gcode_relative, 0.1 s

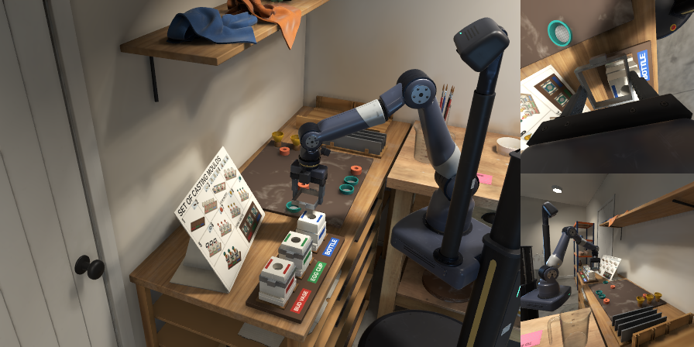R 320 411 156, 1 -1 -100, -87 -49 -1, 79. Base. Camera -743 1324 1050, 72 -49 -50, -57 -82 -1

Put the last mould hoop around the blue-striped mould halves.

G91 G1 X-13.1 Y7.0 Z-1.1 A-0.2 B-0.3 C0.5 S69.3
